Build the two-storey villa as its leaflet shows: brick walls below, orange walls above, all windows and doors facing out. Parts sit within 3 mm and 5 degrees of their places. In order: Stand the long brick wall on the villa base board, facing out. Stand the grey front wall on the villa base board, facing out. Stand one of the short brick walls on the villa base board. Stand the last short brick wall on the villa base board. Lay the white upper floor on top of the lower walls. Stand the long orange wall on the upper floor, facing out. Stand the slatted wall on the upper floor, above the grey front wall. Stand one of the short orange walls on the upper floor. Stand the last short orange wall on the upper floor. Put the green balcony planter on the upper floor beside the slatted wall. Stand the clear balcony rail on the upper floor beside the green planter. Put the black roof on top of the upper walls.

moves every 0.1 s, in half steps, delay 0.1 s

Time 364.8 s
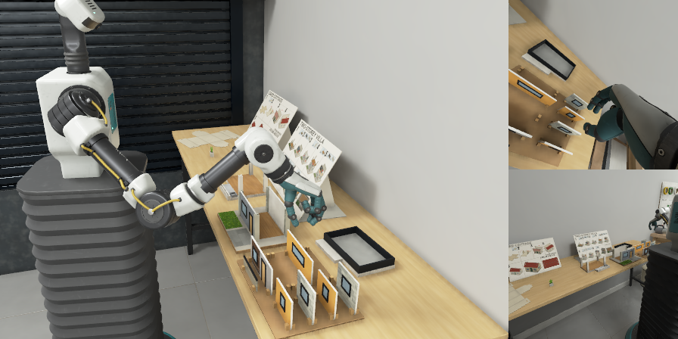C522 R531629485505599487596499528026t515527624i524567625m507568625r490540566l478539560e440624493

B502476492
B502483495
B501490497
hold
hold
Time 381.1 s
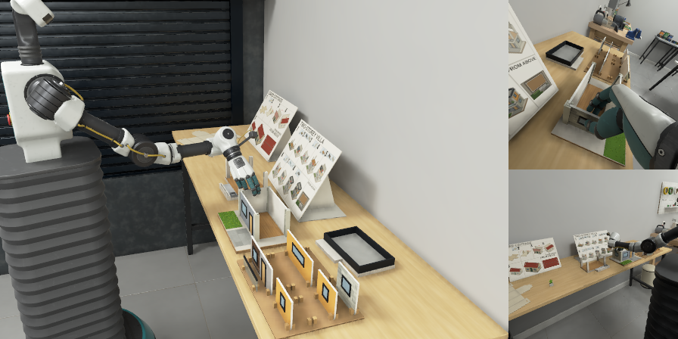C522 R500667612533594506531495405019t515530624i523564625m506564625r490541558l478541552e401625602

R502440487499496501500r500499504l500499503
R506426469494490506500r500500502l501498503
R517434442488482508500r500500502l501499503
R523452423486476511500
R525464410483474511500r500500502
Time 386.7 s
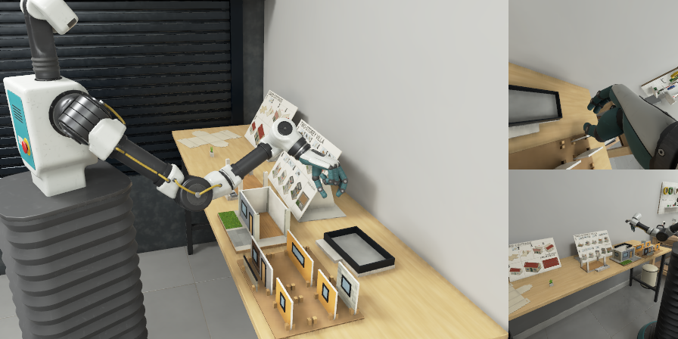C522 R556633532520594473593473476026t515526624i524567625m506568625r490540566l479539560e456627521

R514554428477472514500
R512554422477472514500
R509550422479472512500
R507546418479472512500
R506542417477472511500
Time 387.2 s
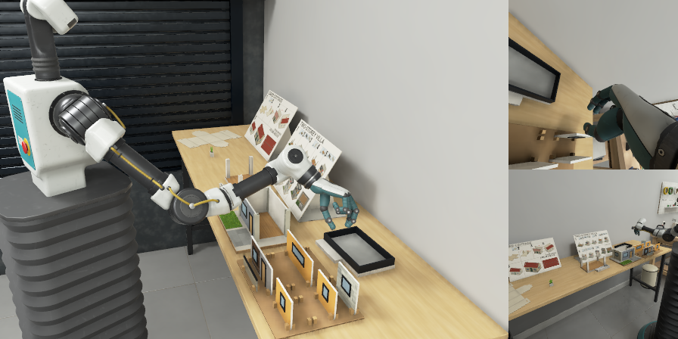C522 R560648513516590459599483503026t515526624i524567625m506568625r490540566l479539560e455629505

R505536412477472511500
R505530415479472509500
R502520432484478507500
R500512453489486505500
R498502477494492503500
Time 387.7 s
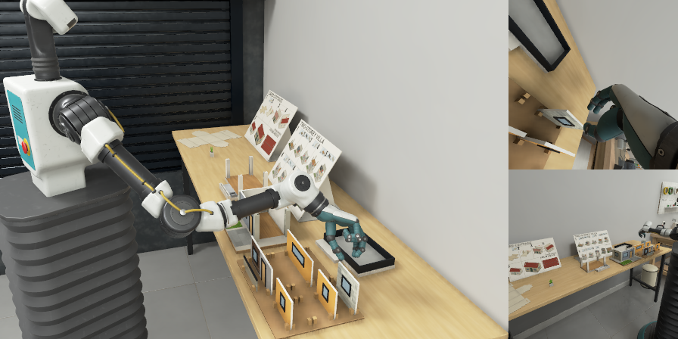C522 R562658492519583448596495528026t515526624i524567625m506568625r490540566l479539560e453627488

hold
hold
hold
hold
R499518501
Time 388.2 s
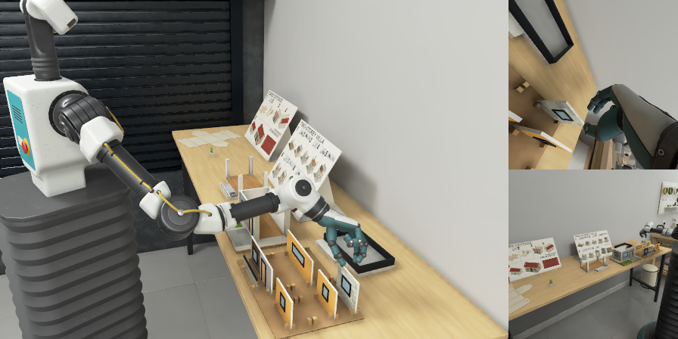C522 R562658489520582446595497532026t515526624i524567625m506568625r490540566l479539560e453626485

R499538501
R496544501
R497530500
R497522500
R499512501t500505500i500496500m500496500
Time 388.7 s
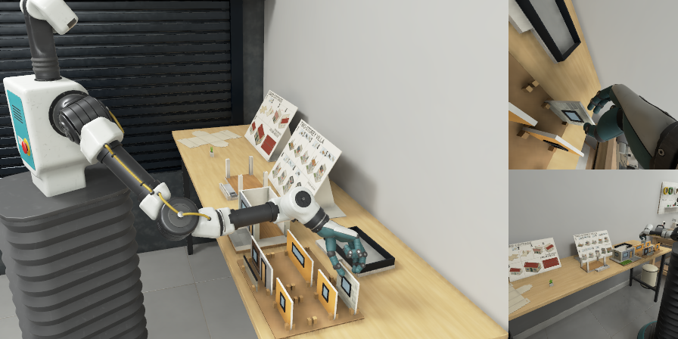C522 R562667489520582446595497532026t515526624i524567625m506568625r490540566l479539560e452628488

R499506501
Rt500505500i500496500m500496500
R497500500t500504500i500496500m500496500
Rt500504500i500496500m500496500
Rt500504500i500495500m500496500
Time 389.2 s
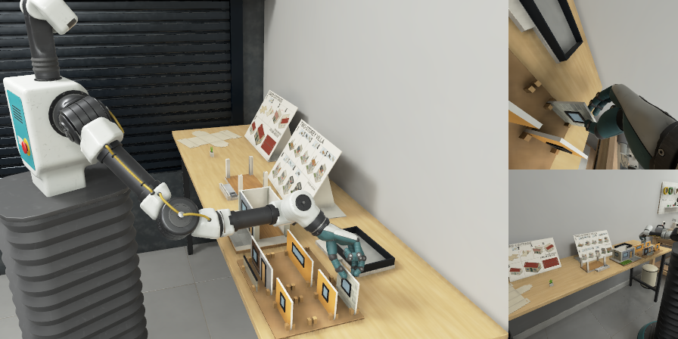C522 R562669489520582446595497532014t515533624i524561625m506562625r490540566l479539560e452629489

R496498501t500504500i500495500m500496500
R496500501t500504500i500495500m500496500
Rt500504500i500495500m500496500
Rt500505500i500495500m500496500
Rt500500499i499500500m500496501
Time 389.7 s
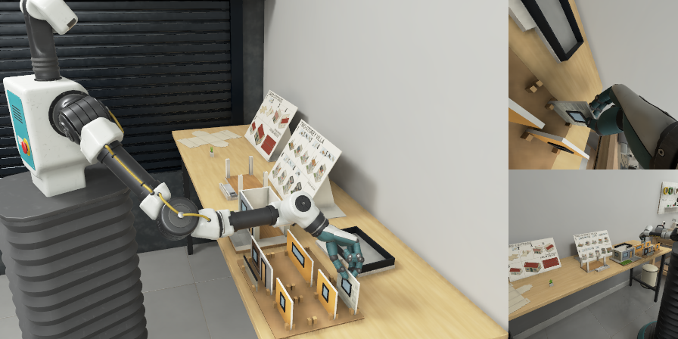C522 R562669489520582446595497532003t515537625i524555626m506556625r490540566l479539560e452629490

Rt500504499i499497499m500499500
Rt501511497i498495498m500498498r500500499l500501498
Rt502517494i498492497m500495496r500500497l501500497
R497486500t502518493i498491496m499493496l501501497
R497468500r500500497l501501497
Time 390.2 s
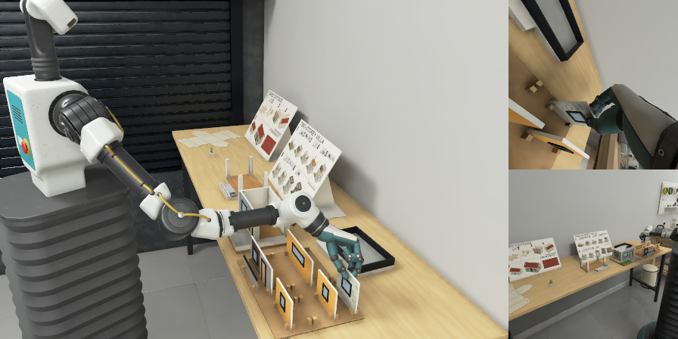C522 R562669489520582446595497532000t515539624i523554626m507555625r490540564l479539558e452629490

R499438501i498490496r500500497
R499410501i498490497l500500498
R497388503r500500497l500500498
R496380507500498500500
R491396522501490501500t502516494r500501497l500501498
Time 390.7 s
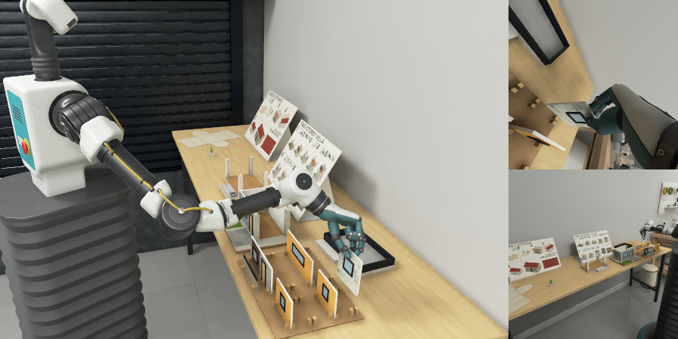C522 R562651489521582446595497532000t515539624i524553626m506555625r490540560l479540554e454624485

R485428545503478506500
R480458566503468509500
R476482576501462510500r500501498l500501499
R473498579503460509500
R470502576501460507500
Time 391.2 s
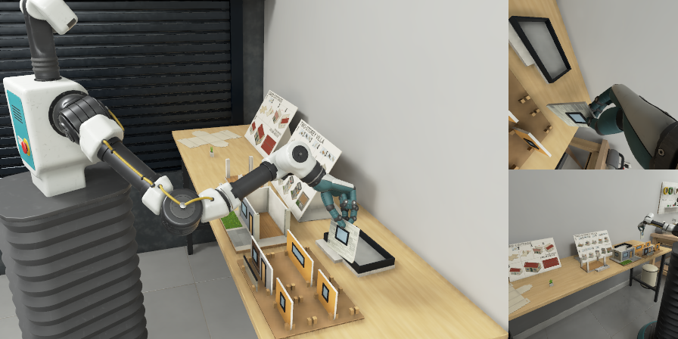C522 R559638503528584453585502553000t515539624i524553626m506555625r490542557l478541552e456620482

R469500574503462506500
R467498573503462506500
R464496573503460503500
R460496571503460503500
R457496571504460502500
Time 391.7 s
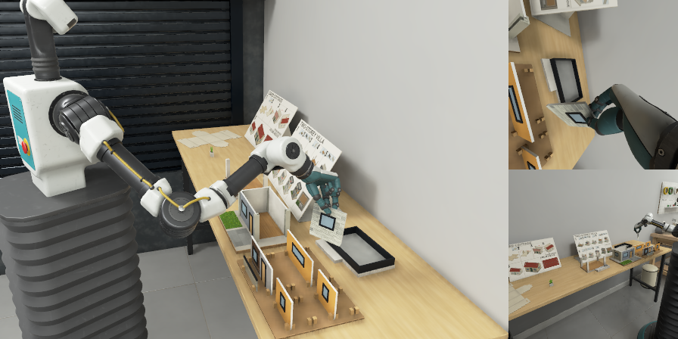C522 R551639522539586466561504579000t515539624i524553626m506555625r490542556l478542551e454622482

R456494570504460502500
R453490570503460500500
R450490567503460500500
R449490565503460497500
R446490562503460497500
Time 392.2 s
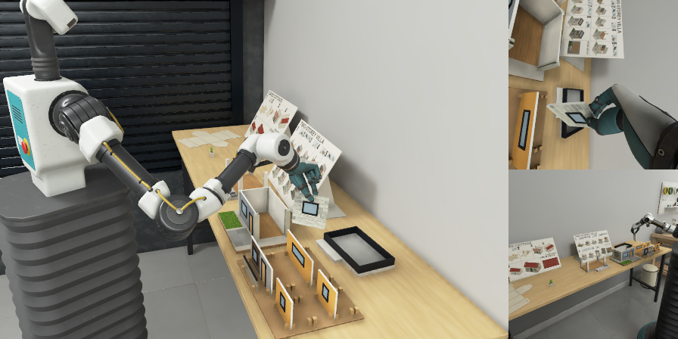C522 R541638540547586483530502595000t515539624i524553626m506555625r490542556l478542551e453624482

R443488562504460496500
R442486561504462496500
R439486558504460496500
R438486557504460496500
R435490554506460494500
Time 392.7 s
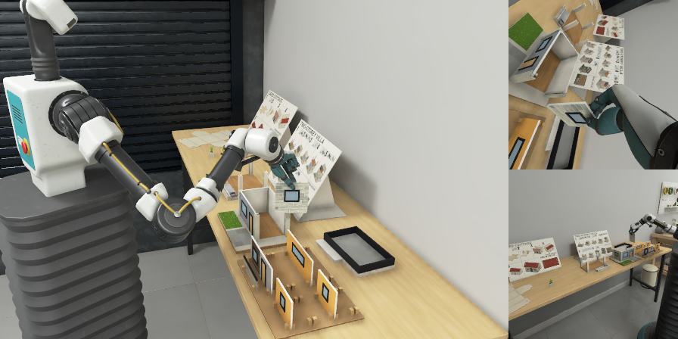C522 R527635556553584504496498600000t515539624i524553626m506555625r490542556l478542551e451626483

R434500552507462493500
R444514543506468494500
R463528527503480497500
R483526514503490500500
R493514507
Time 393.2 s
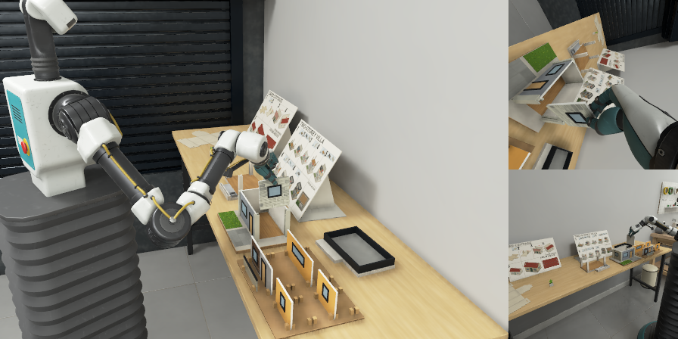C522 R514638567554582521470495595000t515539624i524553626m506555625r490542556l478542551e447630483

R499502501
hold
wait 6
R499500501
R499504501503502503500
R499508499506502506500
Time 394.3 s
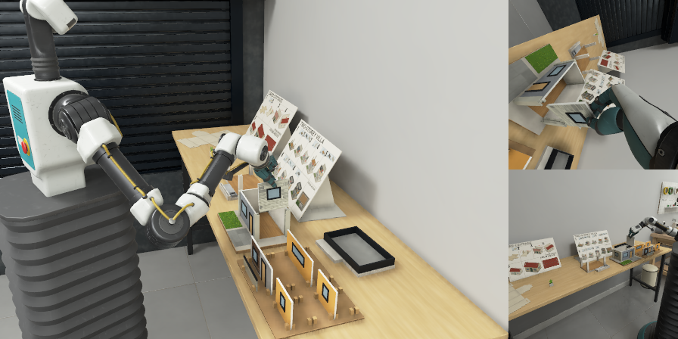C522 R514640567553582522470494595000t515539624i524553626m506555625r490542556l478542551e447630483

R497506497504502507500
R497506500
R497504503
R497504503
R497504500i497490496r499501500l500500499
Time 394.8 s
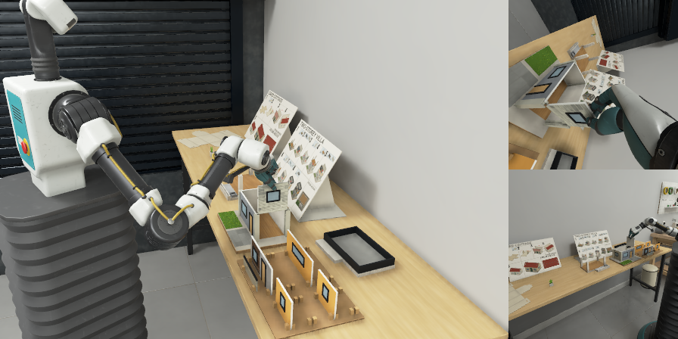C522 R514642567550583523471491595000t515539624i524553626m506555625r490542556l478542551e446630481

R497504500
R499504501
R499504501
R499504501
hold
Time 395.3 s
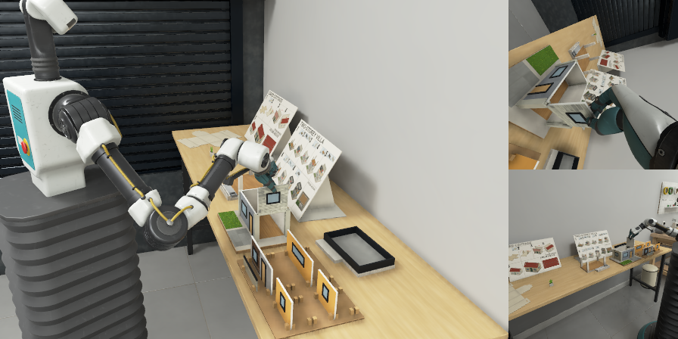C522 R514644567550583523471491595000t515539624i524553626m506555625r489543556l478542551e445631481

hold
hold
R497522503
R497548503
R499564501
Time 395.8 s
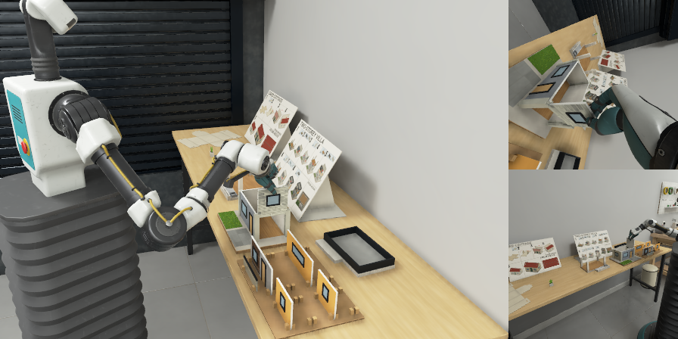C522 R514648567550583523471491595000t515539624i524553626m506555625r489543556l478542551e445632482

R499560501
R499558501
R497554503
R496544501
R499530501
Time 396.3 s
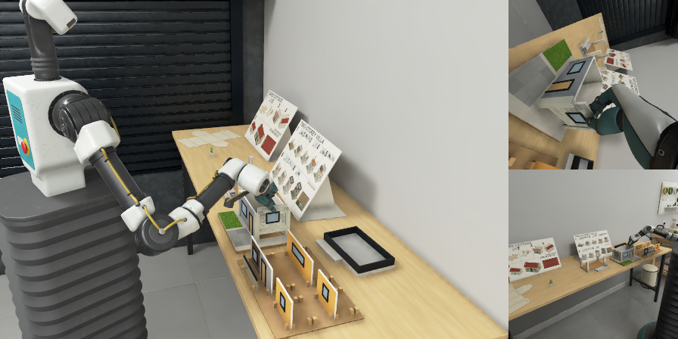C522 R514663567550583523471491595000t515539624i524553626m506555625r489543556l478542551e439638485

R499520501
R499512501
R499506501
hold
hold
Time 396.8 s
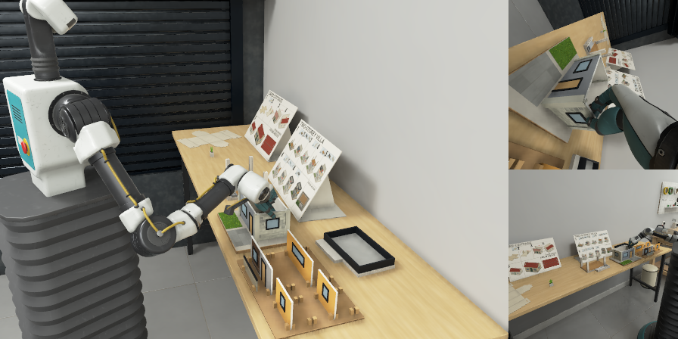C522 R514668567551583523471491595000t515539624i524553626m506555625r489543556l478542551e436640486

Rt502512497i498492497m500494498
Rt501504499i499497499m500498499
Rt500499500i500501500m500501500
Rt500497500i500503500m500503500
Rt500496500i500505500m500505500
R499494501t500487499i501515499m500513500r500499502l501499504
R499486501t501490499i500512499m500509500r500498506l500499503
R499474501t501494500r500499504l501498505
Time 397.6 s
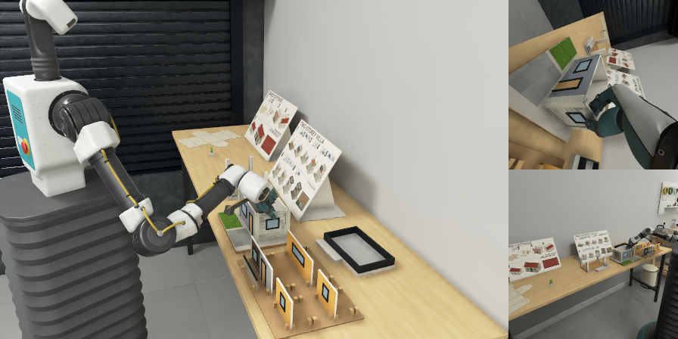C522 R514668567550583523471491595014t514532625i524560626m506562625r489542557l478541551e437640486

R499456501i500501500l500499502
R499444501r500500502l500500502
R497448503l500500502
R496464501r500500502
R496480501r500500502l501500502
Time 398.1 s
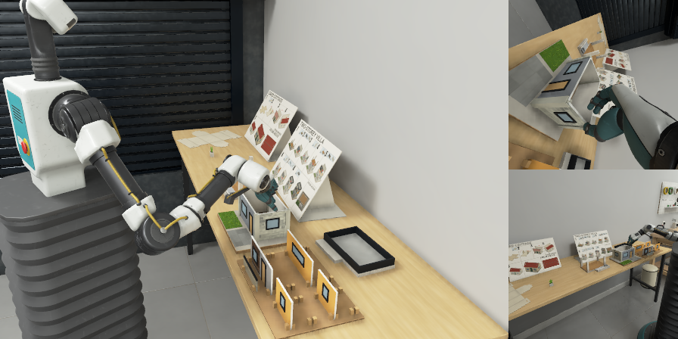C522 R514658567551583523471491595026t515526625i524567625m506567625r490541562l478540556e440636484

Rr500500502
R499496501r500500502l501500502
hold
Rr500499501
Rt500498500i500504500m500501500
Rt499484502i500520500m500512501r500500503l500499501
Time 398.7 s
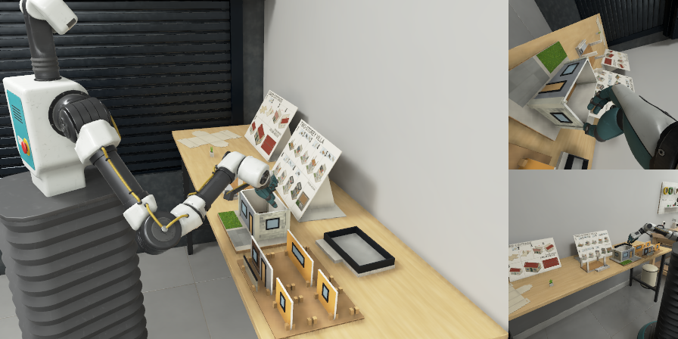C522 R514656567550583523471491595026t515526625i524567625m506567625r490541566l479539559e441636484

Rt499462497i499541494m500533498r499509529l501500517
Rt500449486i498547487m499548490r495546548l497519540
Rt500457481i497537484m498547483r495576537l492561538
Ri498521488r499572509l490580508
Rt500491493i499511493m499513492r502541492
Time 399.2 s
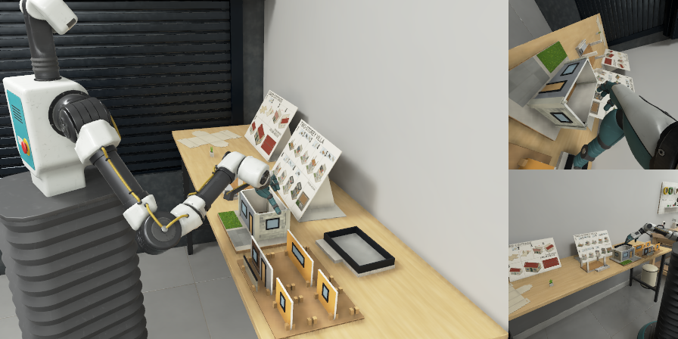C522 R514656567550583523471491595096t515469612i521623612m505622614r485600616l473580607e441636484

Rt501496497m500505497r502516493l500523485
Rr501510495l501507493
R503494500500504500500m500501499r500506496l500504495
R511492500500510503500t500500499l499504495
R524486502501518504500l499504495
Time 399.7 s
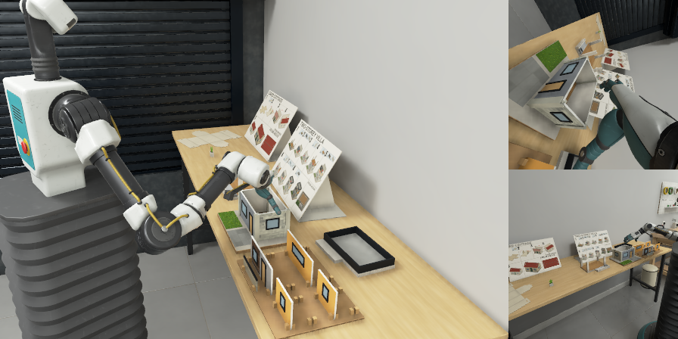C522 R515655567551583522473491596096t516463607i521630607m504630608r488630605l470621588e441636484

R537478501503526509500l499503496
R544474500504534510500l499503496
R547470500504536510500
R545472501505538511500
R542470501507536510500
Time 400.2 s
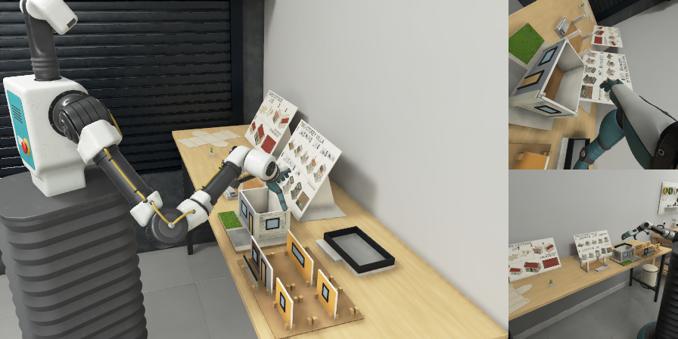C522 R525651566548587512499487599096t515464606i521630607m504630608r488631604l470623586e444636491

R541468500508536509500
R538466499508536509500
R537464501508536509500
R534466501508536509500
R527470502510532507500
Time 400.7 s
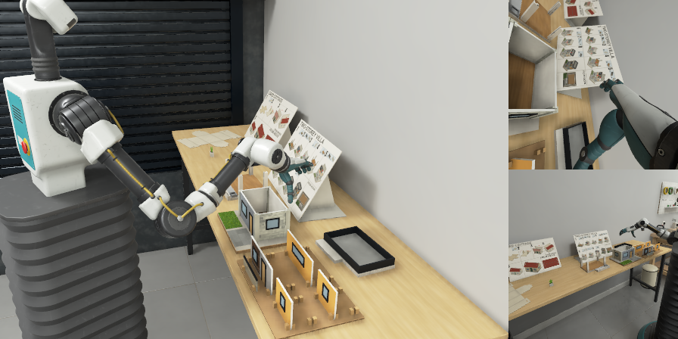C522 R535643566543590504531481593096t515464606i521630607m504630608r488631604l470623586e448635501

R518476502508524506500
R510484502504514502500
hold
R497494500
hold
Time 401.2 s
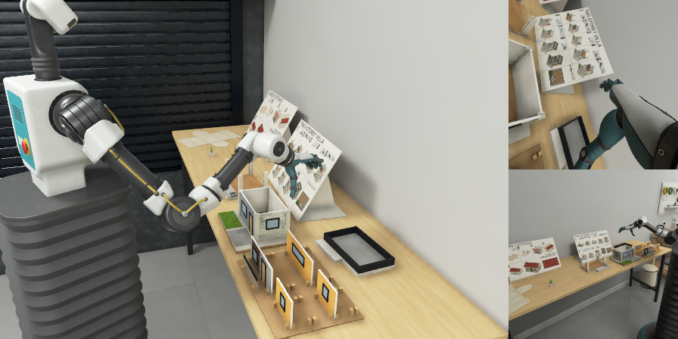C522 R540640566540592502546478586096t515464606i521630607m504630608r488631604l470623586e450634506

hold
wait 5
B501502504
B504506515
R496496501 B509512531
B514519547
